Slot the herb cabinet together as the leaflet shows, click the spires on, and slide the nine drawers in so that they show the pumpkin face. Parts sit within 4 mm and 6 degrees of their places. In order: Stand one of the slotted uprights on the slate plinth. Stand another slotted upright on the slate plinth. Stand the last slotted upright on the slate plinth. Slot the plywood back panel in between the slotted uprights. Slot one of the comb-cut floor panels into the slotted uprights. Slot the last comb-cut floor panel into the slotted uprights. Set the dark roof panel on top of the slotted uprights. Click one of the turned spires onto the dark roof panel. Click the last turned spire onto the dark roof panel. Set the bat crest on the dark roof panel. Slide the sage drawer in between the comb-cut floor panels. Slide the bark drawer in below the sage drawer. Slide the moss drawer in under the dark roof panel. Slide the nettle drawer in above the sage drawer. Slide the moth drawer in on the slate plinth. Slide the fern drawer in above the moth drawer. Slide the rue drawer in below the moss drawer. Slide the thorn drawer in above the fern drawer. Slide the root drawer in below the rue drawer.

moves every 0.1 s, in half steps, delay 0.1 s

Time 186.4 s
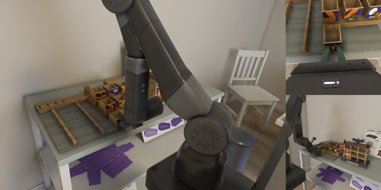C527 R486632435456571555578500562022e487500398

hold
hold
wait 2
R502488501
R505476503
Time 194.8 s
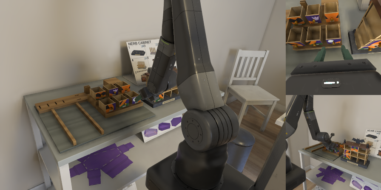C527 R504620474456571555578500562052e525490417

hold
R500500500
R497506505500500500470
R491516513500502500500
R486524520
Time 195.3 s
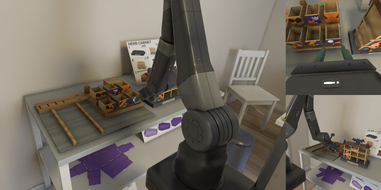C527 R504621475456571555578500562052e525490418

R483526521
R487520518502500501500
R493512510
R496504503
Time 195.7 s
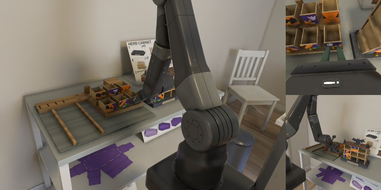C527 R501626479456570556579500562022e521495424

hold
hold
R501498498500500500478
hold
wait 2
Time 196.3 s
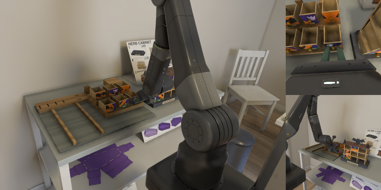C527 R500626479456570556579500562022e520496424

hold
hold
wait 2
R502488496
R504478496
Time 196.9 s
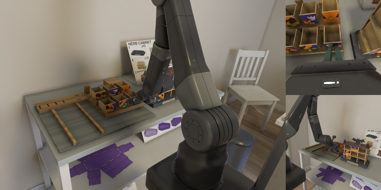C527 R500626479456570556579500561010e520496424

R510476489
R517482484
R533482470
R549480455
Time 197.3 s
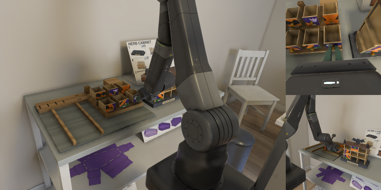C527 R502622478456570556579500561010e523492421

R564476443
R573472436
R582470438500498500500
R587468452
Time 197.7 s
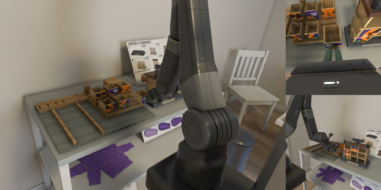C527 R515617467456570556579500561010e532487415

R588464490
R585460527
R581462552
R573464559
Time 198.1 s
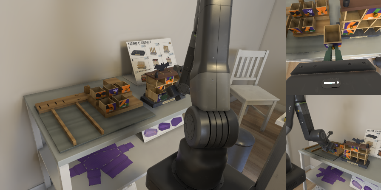C527 R533610464456570555578500562010e550481408

R559470552
R541478539
R521488520
hold
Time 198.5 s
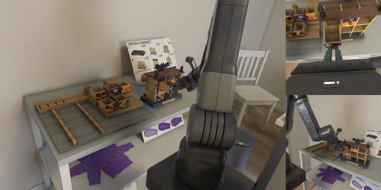C527 R547604474456571555578500562010e560480405

hold
hold
hold
hold
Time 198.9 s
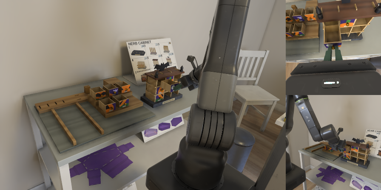C527 R548603475456570555578500562010e561481405

R498500499
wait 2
R498498499
hold
R497500501
R489502508
R482504518
R477502524
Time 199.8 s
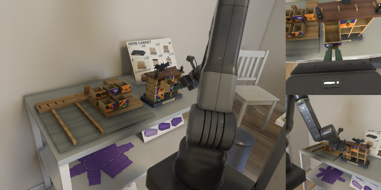C527 R547603476456570555578500562010e560481406

R475500528
R470500534
R465500543
R461500546
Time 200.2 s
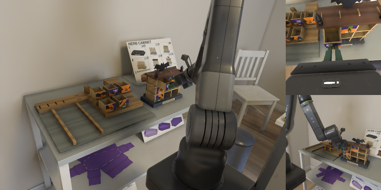C527 R541604483456571555578500562010e557482410

R462500544
R470500537
R479500523
R490500511
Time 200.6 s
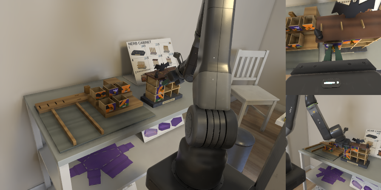C527 R534604492456571555578500562010e553484415

hold
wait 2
R499500497500500500516
hold
hold
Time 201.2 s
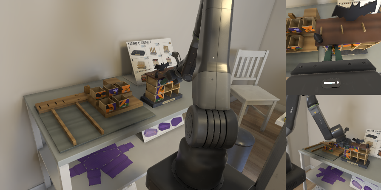C527 R533604494456570556578500562010e553485416

hold
hold
hold
hold
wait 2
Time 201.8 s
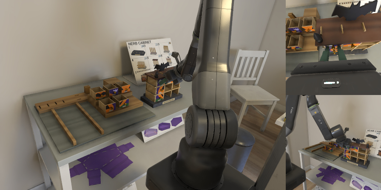C527 R533604494456570555578500562026e553485416

hold
R501498498
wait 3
R506486487
R513474478
R511474470
R500486469500500500526
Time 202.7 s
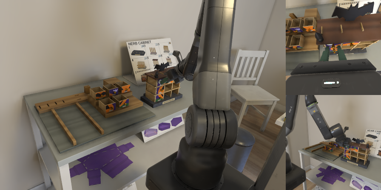C527 R534602492456570556578500562026e554483412

R481502466
R467514463
R450526448
R437534435
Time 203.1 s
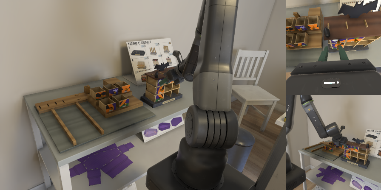C527 R531602485456570556578500562044e551481408

R429538428
R425540431
R419540439
R412538452
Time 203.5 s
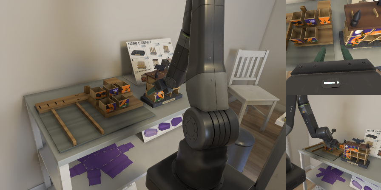C527 R517609471456570556578500562052e538482408

R407536467
R405530479
R420524487
R442518491
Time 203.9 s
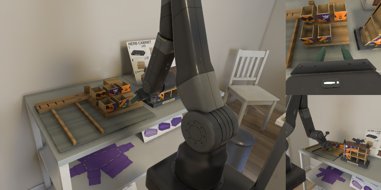C527 R497617463456570556578500562052e520486408

R471508495
R490502497
R500498500500500500500
hold
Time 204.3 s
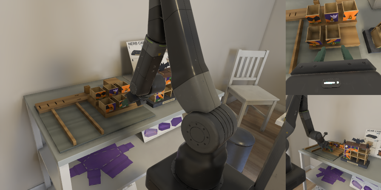C527 R489620462456570556578500562052e513488407

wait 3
R503498499
hold
R502498501
hold
hold
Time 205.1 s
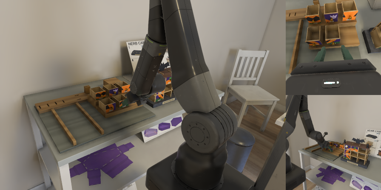C527 R489620462456571556578500562052e514488407

hold
R494512508500500500470
R487524516
R483528521500502500500
R486524520
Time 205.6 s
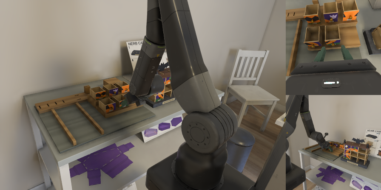C527 R488622464456571556578500562052e511491410

R490516511
R497508505
R499502502
hold
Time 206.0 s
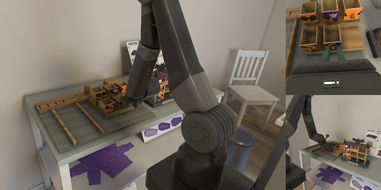C527 R485626467456571556579500561022e508494414

hold
R501498498500500500478
hold
hold
hold
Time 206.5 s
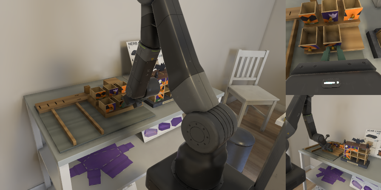C527 R485626468456571556579500561016e508494414

hold
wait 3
R504488497
R505478498
R515480496
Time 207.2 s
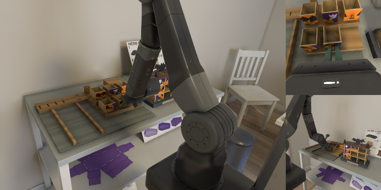C527 R485625467457571556579500561010e509494413

R526488493
R547494488
R567496482
R589498478
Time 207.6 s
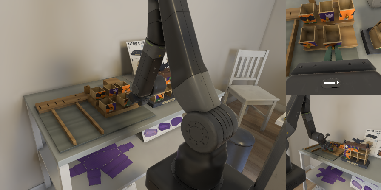C527 R493623466456571556579500561010e513491412

R603500473
R608500471500500500500
R609500474
R609500492
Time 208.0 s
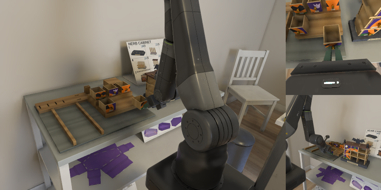C527 R514623460456571556579500562010e524491419

R605502514
R598506540
R592508557
R588508566
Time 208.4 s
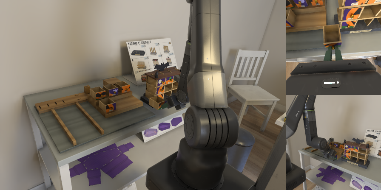C527 R536624465456571556579500562010e546492427

R586506570
R585506572
R583506571
R582508568
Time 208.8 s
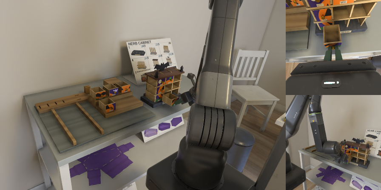C527 R555625481456571555579500562010e566495430

R579506566
R566504556
R547502539
R526500520
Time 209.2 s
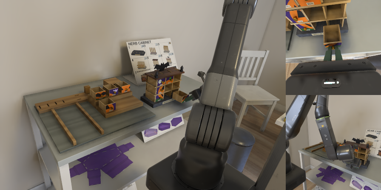C527 R570627494456571555579500562010e580500432

hold
hold
R496500498500498500500
hold
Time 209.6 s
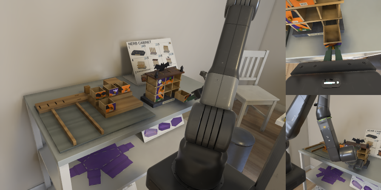C527 R573627495456571556579500562010e582502433

hold
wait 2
R496498498
hold
R496498498
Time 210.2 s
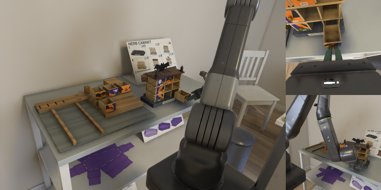C527 R572627495456571555578500562010e582502433

hold
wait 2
R491502509
R481504520
R476502526
